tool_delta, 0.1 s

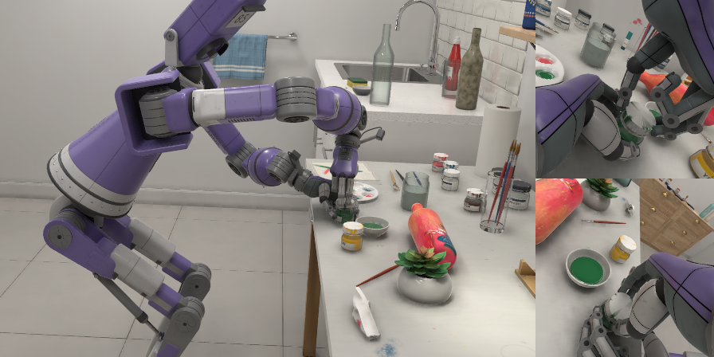R 225 553 1476, 0 100 0, -25 0 -97, 38, tips 12 18 124, 24 71 125, 8 72 125, -10 43 55. L 227 589 1483, 34 47 -82, -92 0 -38, 42, tips 14 -15 125, 26 -71 126, 7 -73 127, -10 -43 55. Camera 612, 1 32 95, 100 -4 0

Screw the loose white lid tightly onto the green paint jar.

R500500500500500502486t503506499i499497500m499497499r500500500 L499499501502500499487t501493499i499503499m499503498r500500500
